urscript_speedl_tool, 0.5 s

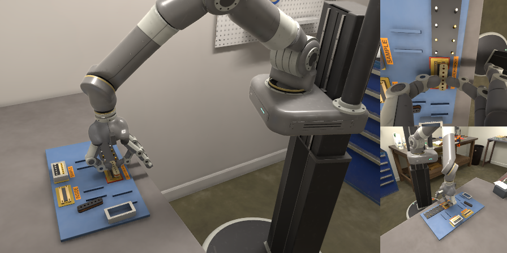R -207 651 852, 6 100 2, 91 -6 41, 10, tips 0 -19 158, 30 101 174, 0 15 160, -30 100 174. Base. Camera 1566, 2 51 86, 100 -4 0

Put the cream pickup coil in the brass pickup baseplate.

speedl(in_tool([-0.001, 0.001, 0.003, 0.00, 0.00, 0.00]), a=5)
rq_move(255)
set_thumb([0.000, 0.000, 0.000])
set_index([0.000, 0.000, 0.000])
set_middle([0.000, 0.000, 0.000])
set_ring([0.000, 0.000, 0.000])
set_base([0.000, 0.000, 0.000])
